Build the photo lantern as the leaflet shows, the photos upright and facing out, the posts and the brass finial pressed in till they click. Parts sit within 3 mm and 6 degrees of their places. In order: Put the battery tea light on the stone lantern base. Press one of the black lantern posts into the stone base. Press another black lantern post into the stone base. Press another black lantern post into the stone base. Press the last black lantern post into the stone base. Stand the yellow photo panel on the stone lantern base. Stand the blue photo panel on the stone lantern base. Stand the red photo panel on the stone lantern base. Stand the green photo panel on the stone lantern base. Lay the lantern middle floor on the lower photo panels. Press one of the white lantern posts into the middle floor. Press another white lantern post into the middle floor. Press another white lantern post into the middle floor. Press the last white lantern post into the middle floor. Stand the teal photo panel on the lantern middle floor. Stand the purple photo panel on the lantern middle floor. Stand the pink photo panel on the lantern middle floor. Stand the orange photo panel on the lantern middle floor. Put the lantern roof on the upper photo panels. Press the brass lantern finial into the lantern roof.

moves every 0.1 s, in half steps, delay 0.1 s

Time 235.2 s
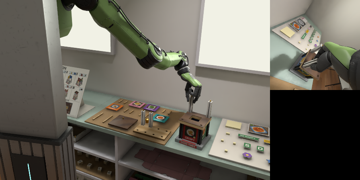C521 R576622540488598483583500444005t516533624i515562626m507544570r490541562e518557503

Rt500501500i500499500
Rt500499500i500501500
R499500502t500498500i500502500
Rt500497500i500504500
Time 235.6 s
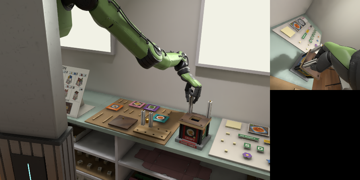C521 R576622540488598483583501444007t516531624i515564626m507544570r490541562e518557504

Rt500496500i499505500
Rt500495500i500504500m500500502r500499502
Rr500499503
Rm500500502r500499503
